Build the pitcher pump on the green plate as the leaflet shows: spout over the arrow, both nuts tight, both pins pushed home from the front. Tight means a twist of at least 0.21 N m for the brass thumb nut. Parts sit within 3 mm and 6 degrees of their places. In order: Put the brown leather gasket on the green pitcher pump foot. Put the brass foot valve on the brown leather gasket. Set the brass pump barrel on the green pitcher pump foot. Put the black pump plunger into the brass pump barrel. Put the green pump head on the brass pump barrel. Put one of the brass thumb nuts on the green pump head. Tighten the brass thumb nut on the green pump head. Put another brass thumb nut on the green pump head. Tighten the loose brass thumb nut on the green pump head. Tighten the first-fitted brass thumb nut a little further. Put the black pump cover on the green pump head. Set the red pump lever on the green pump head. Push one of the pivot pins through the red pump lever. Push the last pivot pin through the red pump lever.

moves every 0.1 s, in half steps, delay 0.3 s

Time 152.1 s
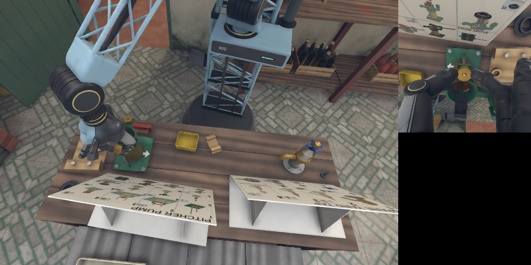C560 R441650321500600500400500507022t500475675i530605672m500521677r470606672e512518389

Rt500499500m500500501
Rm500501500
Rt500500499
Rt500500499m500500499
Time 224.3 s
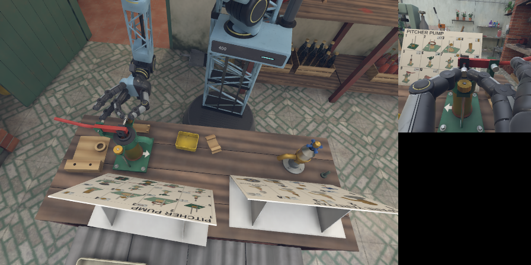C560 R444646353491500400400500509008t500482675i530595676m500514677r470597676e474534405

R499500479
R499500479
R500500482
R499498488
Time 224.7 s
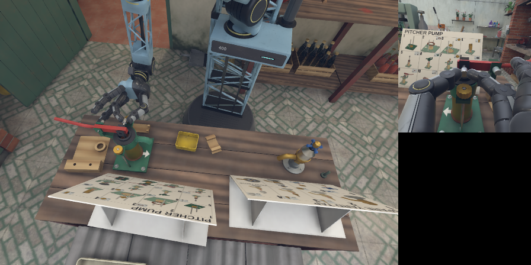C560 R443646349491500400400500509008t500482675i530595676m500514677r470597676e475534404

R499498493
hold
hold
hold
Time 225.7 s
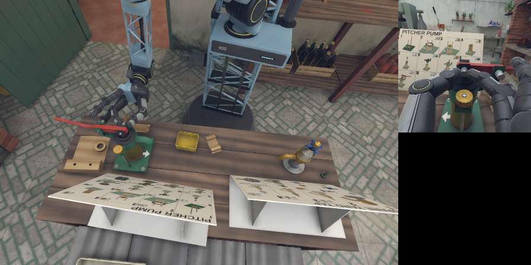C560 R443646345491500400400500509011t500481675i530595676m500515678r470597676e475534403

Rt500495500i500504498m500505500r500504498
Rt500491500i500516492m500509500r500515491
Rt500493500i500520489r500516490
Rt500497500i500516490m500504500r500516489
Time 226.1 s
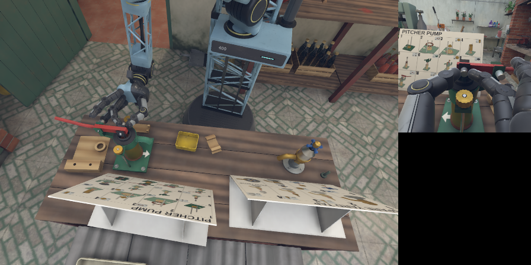C560 R443646345491500400400500509015t500479675i530597675m500518678r470598675e475534403

Ri500513490r500514489
Ri500509492r500511492
R501500503i500507494r500507494
R500500509i500504497
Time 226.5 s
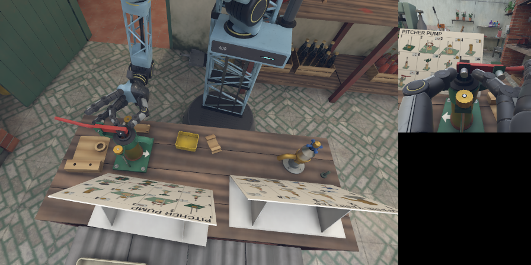C560 R443646345491500400400500509028t500473675i530617663m500525678r470617663e475534403

R502498519r500501499
R503496530r500501499
R503492544t500496500m500504500
R505486558t500492500m500508500e496488518
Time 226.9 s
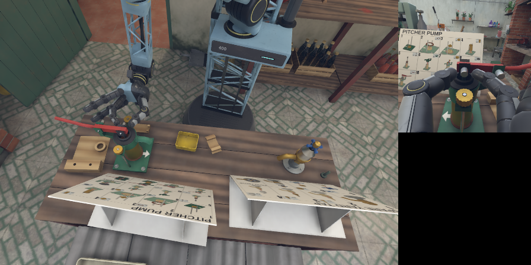C560 R443646347491500400400500509028t500473675i530625657m500525678r470624657e475534404

R507476570t500490500m500510500e492476540
R508466575500500500500e487462569
R507462574e490458573
R507462570e499464553
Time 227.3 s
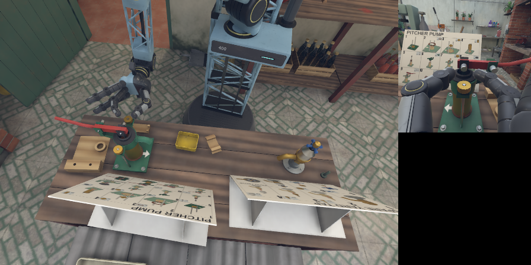C560 R444643358491500400400500509041t500467675i530624657m500531678r470624657e474531409

R505470554e503474539
R504478538e500480538
R502488523e497488530
R502494510e497494516
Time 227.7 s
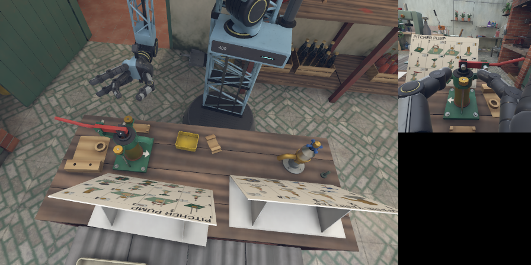C560 R446636371490500401401500510049t500463675i530624657m500535678r470624657e473524420

hold
hold
hold
hold
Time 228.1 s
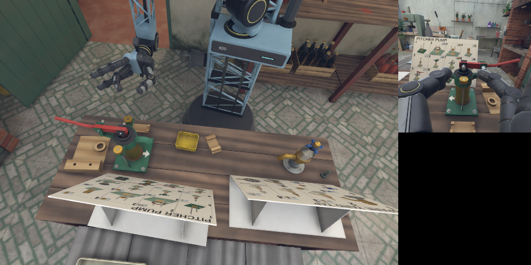C560 R446635374490500400400500510049t500463675i530624657m500535678r470624657e473522424

hold
hold
hold
hold
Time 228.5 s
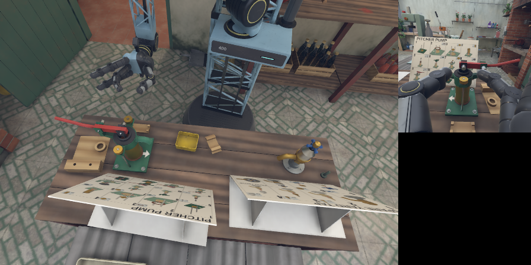C560 R446635374491500400400500509049t500463675i530624657m500535678r470624657e473522424

hold
hold
hold
hold
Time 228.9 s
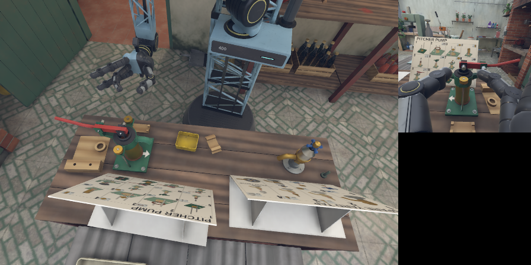C560 R446635374491500400400500509049t500463675i530624657m500535678r470624657e473522424

done
